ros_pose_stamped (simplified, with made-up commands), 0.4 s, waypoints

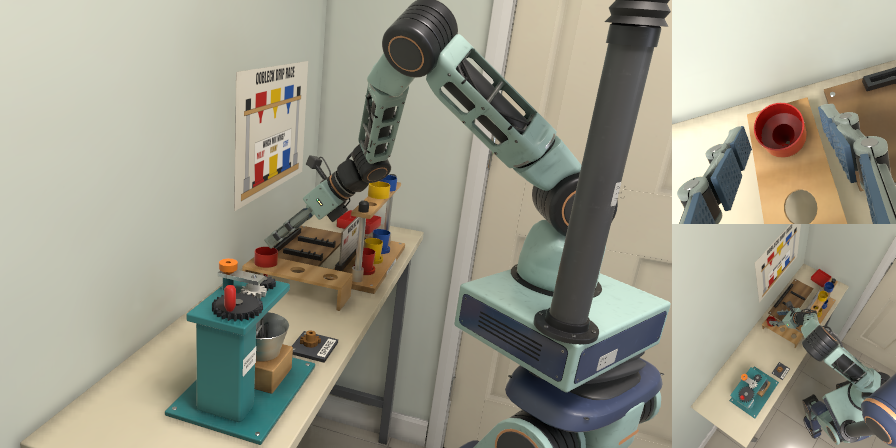R 595 203 127, 59 38 -71, 54 -84 1, 66. Camera -479 879 621, 74 -57 -34, -59 -81 7
pose: {position: {x: 0.5952, y: 0.2030, z: 0.1272}, orientation: {x: -0.887, y: -0.263, z: -0.364, w: 0.105}}
gripper: {position: 0.0655}

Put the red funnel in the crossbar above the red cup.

pose: {position: {x: 0.5941, y: 0.2110, z: 0.1208}, orientation: {x: -0.884, y: -0.274, z: -0.363, w: 0.113}}
